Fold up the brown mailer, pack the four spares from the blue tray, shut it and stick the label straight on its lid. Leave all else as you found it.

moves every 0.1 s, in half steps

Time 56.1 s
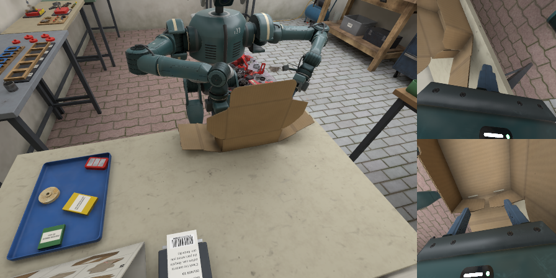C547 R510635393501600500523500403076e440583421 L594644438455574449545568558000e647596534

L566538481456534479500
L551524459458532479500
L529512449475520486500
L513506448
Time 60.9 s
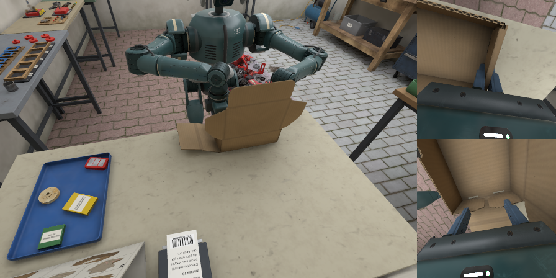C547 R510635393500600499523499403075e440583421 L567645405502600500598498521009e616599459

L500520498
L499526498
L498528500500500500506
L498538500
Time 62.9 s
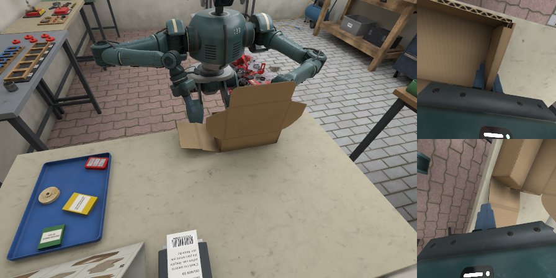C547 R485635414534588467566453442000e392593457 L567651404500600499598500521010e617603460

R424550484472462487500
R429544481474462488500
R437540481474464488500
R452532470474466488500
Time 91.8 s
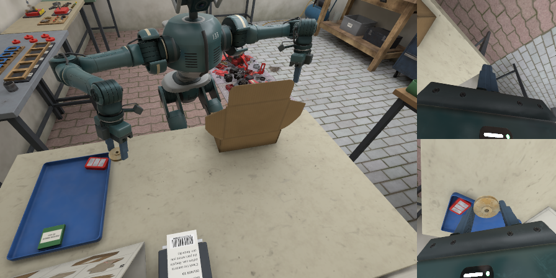C547 R430630355488598482584500446055e378587413 L601622452508598484562508578000e615592530

R618492563501488498500
R616492564503484499500
R615494565503480499500
R613492569503478499500
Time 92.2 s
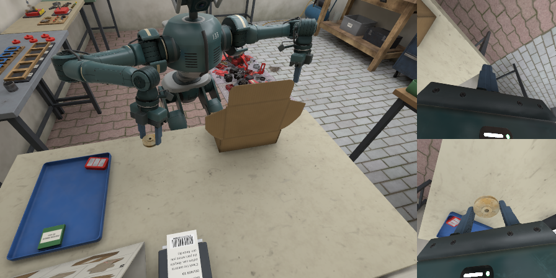C547 R454628369490598481590501457055e387581405 L601622452508598484562508578000e615592530

R612492571501476498500e565464461
R609492572501474498500e573462463
R607490572501472498500e581464465
R609492573503470499500e589466467
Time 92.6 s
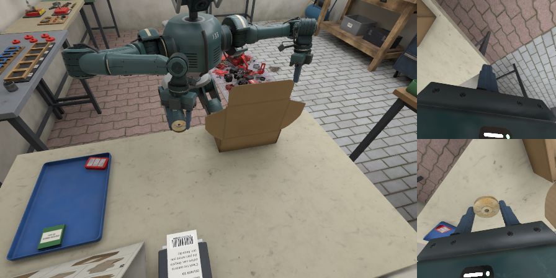C547 R475626383494598479596500473055e403573397 L601622452508598484562508578000e615592529

R608492571503470499500e600466472
R612492566501472498500
R617492553501472498500
R622492538501472498500
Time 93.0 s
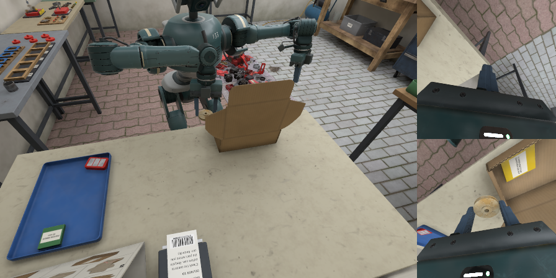C547 R502624398499598479600500498055e426567392 L601622452508598484562508578000e615592530

R627492515500474500500
R627494497500478500500e615498507
R626498477501480498500e607504514
R621510465499482497500
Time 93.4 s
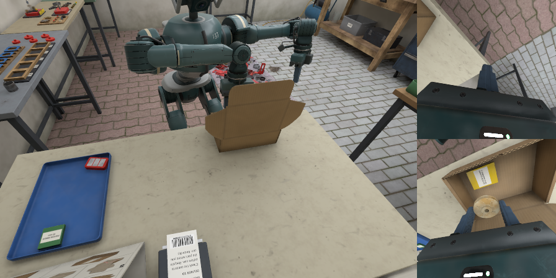C547 R526623398502598480599501512055e452566393 L601622452508598484562508578000e615592530

R605540461498486499500
R584572467498490499500
R547598479498494499500
R514608489
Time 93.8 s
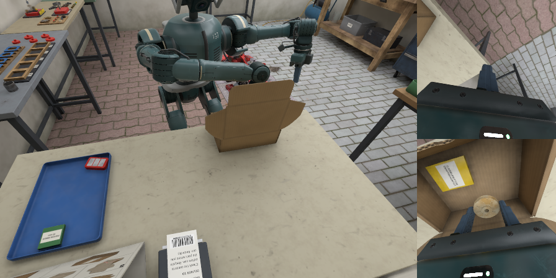C547 R545640392503598480598501520055e468576395 L601622452508598484562508578000e615592529

R499592493
R497566496499500497510
R498534499
R498512499
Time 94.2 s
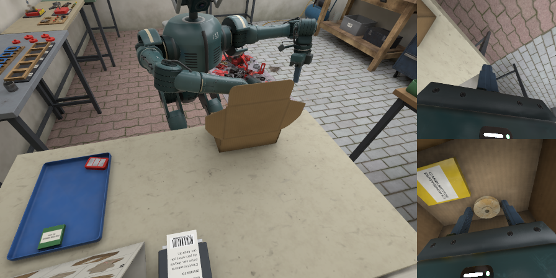C547 R544652392504598480598500520065e469583394 L601622452508598484562508578000e615592530

hold
hold
hold
R500460500
R498420499
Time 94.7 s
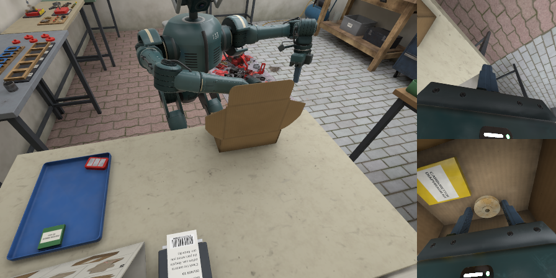C547 R544649392504598480598500520065e468582394 L601622452508598484562508578000e615592530

R490396502
R475398505502500501509
R441422515e443448493
R409452523
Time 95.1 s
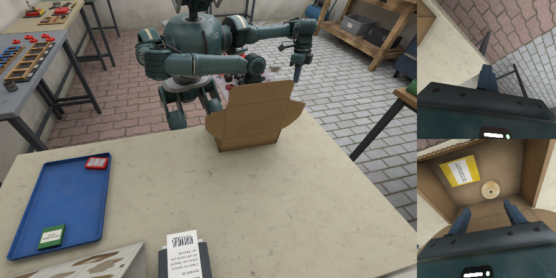C547 R538629393504598480598500520074e461571394 L601622452508598484562508578000e615592530

R391480525
R384500524
R383506510
R382504494
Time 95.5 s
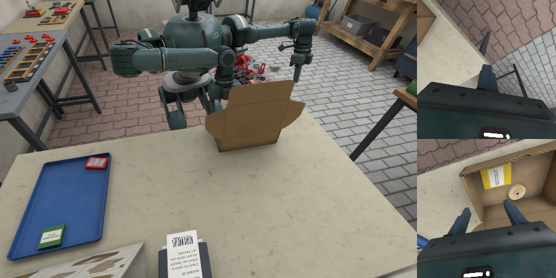C547 R513626397505598479598500520074e438568391 L601622452508598484562508578000e615592530

R385500475
R389498459e382516516
R396494445e387518523
R400492436e398524529
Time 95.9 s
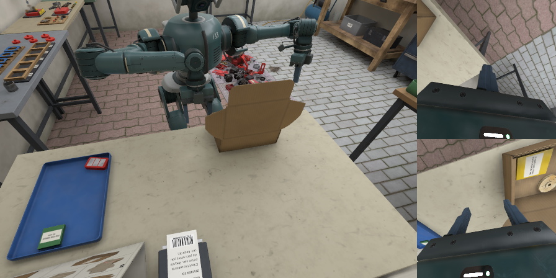C547 R490626389505598480598500520074e412572394 L601622452508598484562508578000e615592530

R407490428e410526531
R417490429e429524529
R449494454
R481498484
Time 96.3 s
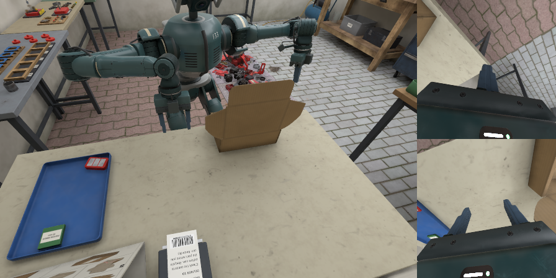C547 R473624376505598480598499520074e397577399 L601622452508598484562508578000e615592530

hold
hold
hold
B501498500
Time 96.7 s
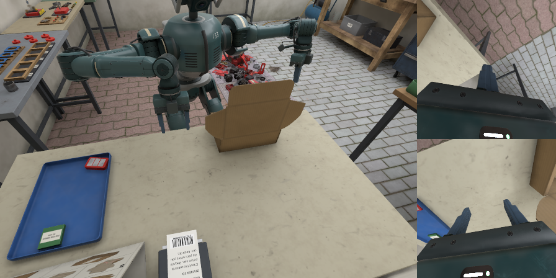C547 R473623375504598480598500520074e397577399 L601622452508598484562508578000e615592530

B502493500
B503487500
B505482500
B507478500
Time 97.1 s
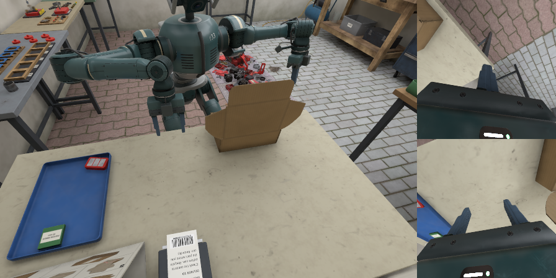C547 R468623371504598480598500520074e393577396 L596622448508598484562508578000e611592526

B508474500
B508470500
B509467500
B510465500
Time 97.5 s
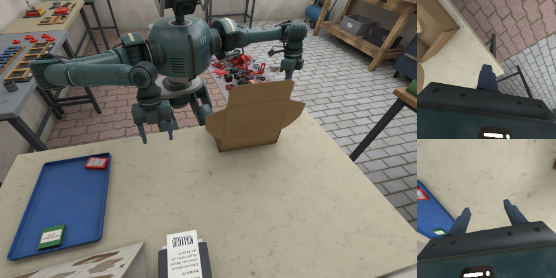C547 R458623362504598480598500520074e383577387 L586622439508598484562508578000e601592517

B510464500
B510464500
R500500500 B510464500
B510465500
